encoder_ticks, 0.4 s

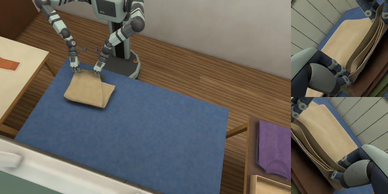R joints 109 30 49 104 23 27 -41, 580 -87 62, 17 14 -98, 94 28 20, 0, tips 12 32 104, 18 43 106, 3 43 107, -11 39 102. L joints 112 20 49 105 31 33 -24, 565 49 64, 19 -12 -98, -96 20 -21, 0, tips 15 -26 104, 18 -38 104, 4 -37 105, -10 -38 103. Torso joints 686. Base. Camera 1174 488 1175, -42 -3 -91, -24 97 7
3293,2393,2610,3228,2306,2355,1583,0,12,32,104,18,43,106,3,43,107,-11,39,102,3321,2277,2602,3248,2397,2422,1779,0,15,-26,104,18,-38,104,4,-37,105,-10,-38,103,686,0,0,2048

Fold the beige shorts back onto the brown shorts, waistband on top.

3277,2412,2582,3277,2215,2466,1517,0,18,71,80,14,16,90,4,29,98,-11,38,102,3309,2278,2574,3292,2339,2544,1745,0,19,-63,83,14,-16,90,5,-26,98,-10,-38,103,686,0,0,2048
